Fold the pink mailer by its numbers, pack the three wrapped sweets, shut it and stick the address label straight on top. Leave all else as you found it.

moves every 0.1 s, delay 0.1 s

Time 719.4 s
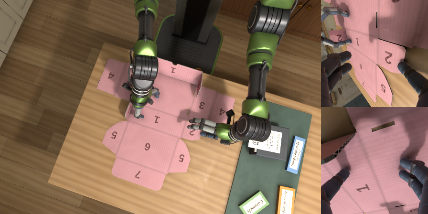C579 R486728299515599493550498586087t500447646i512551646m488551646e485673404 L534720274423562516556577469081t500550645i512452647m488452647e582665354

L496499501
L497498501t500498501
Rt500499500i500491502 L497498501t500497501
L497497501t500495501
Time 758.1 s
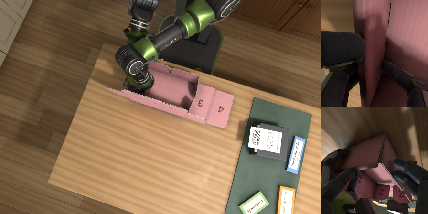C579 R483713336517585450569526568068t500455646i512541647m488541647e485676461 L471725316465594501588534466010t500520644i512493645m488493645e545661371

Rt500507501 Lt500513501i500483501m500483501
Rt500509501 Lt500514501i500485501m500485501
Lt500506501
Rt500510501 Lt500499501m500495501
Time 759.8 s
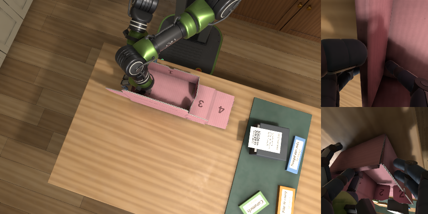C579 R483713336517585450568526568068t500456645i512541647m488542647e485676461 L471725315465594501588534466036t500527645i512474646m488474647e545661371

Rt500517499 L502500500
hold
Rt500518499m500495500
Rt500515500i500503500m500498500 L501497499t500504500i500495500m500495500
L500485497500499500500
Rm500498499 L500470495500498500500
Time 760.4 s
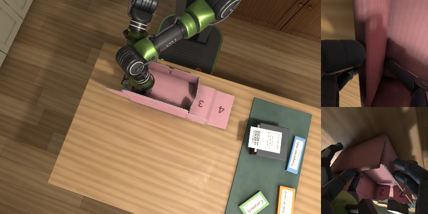C579 R483713335517585450568526568069t500456645i512542647m488542647e485676461 L471724315465594501588534466041t500530645i512471646m488471647e545661370

Rm500498499 L499456495
L501448497500499501500
Rm500499500 L510446497499501503500
R505510500m500499500 L521449496498502506500
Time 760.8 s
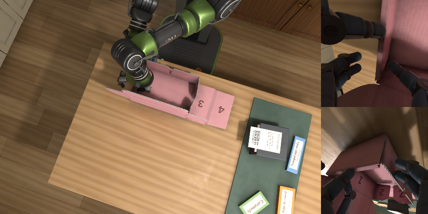C579 R483713335517585450568526568069t500456646i512543647m488542646e485676461 L471709314464593500588534467045t500531645i512470646m488470647e545660370

R506503499 L538460493497503509500
R508495498506498498500 L550470490497503510500
R510492499511494497500t500513499 L559481489498502510500
R511493500517490496500t500508499 L562487489499502509500
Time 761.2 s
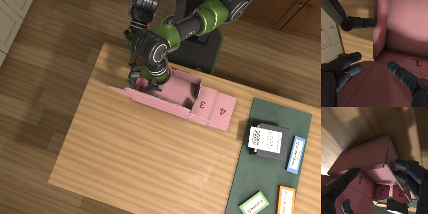C579 R484712335519587453568523570062t500464646i512543647m488543646e485677460 L484695311454589498583542463045t500531645i512469646m488469647e554666372

R511495502522487496500t500503499 L563493489501501508500
R511499504526484496500t500499500m500501500 L563496489503501506500
R511501505527483496500t500496500 L562500488504501505500
R513505505526482497500t500495501 L562501488504500505500
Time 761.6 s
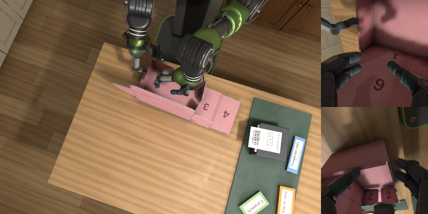C579 R488709336528595485554497584060t500465645i512543647m488542646e486679442 L509692306445584501577551463045t500531645i512469646m488469647e571673376

R518510504514482502500t500495501 L562503488505500505500
R523517503500484506500t500494501 L563503488505500505500
R528525502489487508500t500493502 L563504488505501505500
R529531501485491507500t500492502 L563505488505500504500
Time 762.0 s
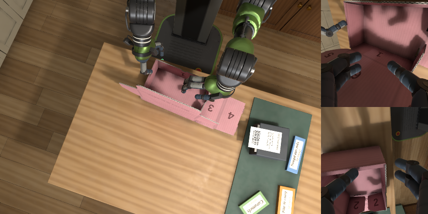C579 R493709336524597494539496592063t500463644i512543647m488543646e485679437 L528693302440580506574558466045t500531645i512469646m488469647e578675377

R528535499490494504500t500491503 L561510488505500504500
R524537498t500493503 L559517487506500503500
R517535498 L556526487505501503500
R510532498t500502503 L554532486503501502500
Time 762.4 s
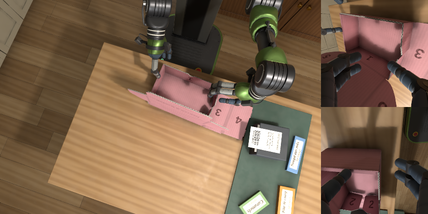C579 R501712335517595475534518592079t500447644i512543647m488543646e484679448 L553698299436576511570564469045t500531645i512469646m488469647e587675376

R497500496502500500500i500501499m500502500 L484496498499500499500
Rt500510504i500501500
Rt500512503
Rt500509501i500501500 L492495503500499499500
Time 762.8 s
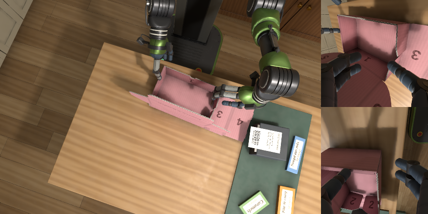C579 R501712334516595473534521592076t500451647i512544647m488544646e483679449 L550697298436576511571564469045t500531645i512469646m488469647e586676377

Rt500506500
hold
R500502502t500502499i500496500m500495500
R500493502t500508499i500488500m500488500
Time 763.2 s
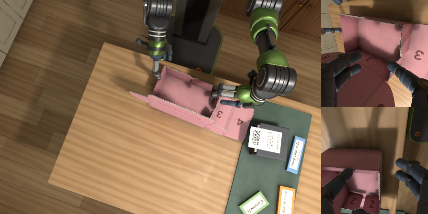C579 R500711334517595475534518592075t500452647i512544647m488544646e484679448 L549696299436576511571563469045t500531645i512469646m488469647e586675377

R502484501503500499500i500488500m500488500
R515478497507502497500t500510499i500488500m500488500
R530481494512504495500t500512499i500495500m500495500 L500500501
R540491491513505495500t500511500i500495500m500495500
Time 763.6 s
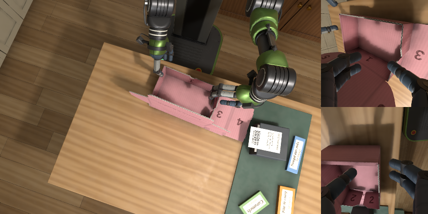C579 R505706333520596482536510593050t500463646i512531647m488531646e485679440 L549696299437577511571563469045t500531645i512469646m488469647e586675377

R543501489510503497500t500502500
R539514488t500504499i500493499m500493499
R533524490502501499500i500499500m500499500
R522529494t500507499i500497500m500497500
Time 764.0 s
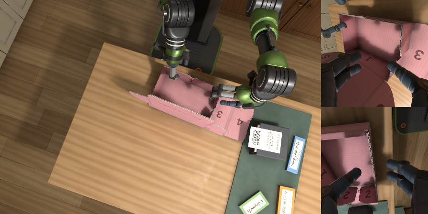C579 R519709329521597491539500592039t500470645i512527646m488526646e488679430 L549697298436576511571563469045t500531645i512469646m488469647e586675377

R513528497t500501501i500501501m500502501
R506526500i500501500
R503524501
R501516501t500499500m500501500
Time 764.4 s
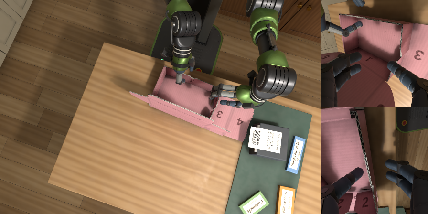C579 R523719328522597491540500592039t500471646i512528647m488528647e488679429 L549697298436576511571563469045t500531645i512469646m488469647e586675377

R500508501
hold
hold
hold
hold
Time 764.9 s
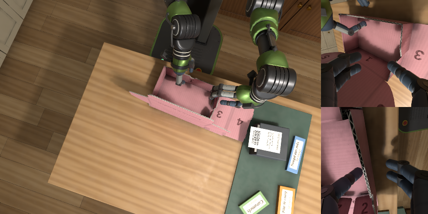C579 R523721328522597490540500592040t500471646i512528646m488528647e488679430 L549697298436576511571563469045t500531645i512469646m488469647e586675377

hold
R499499501
hold
hold
R499499502
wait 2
R500500501
Rt500505500i500495500m500494500
R499500500
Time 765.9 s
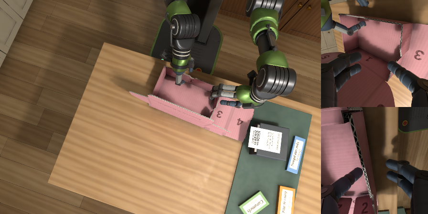C579 R523721328522597490540500592040t500471646i512528646m488528647e488679430 L549697298436576511571563469045t500531645i512469646m488469647e586675377

R498499500500499500500t500505500
Rt500505500i500495500m500494500
Rt500505500i500495500m500494500
R500500501t500505500i500495500m500494500
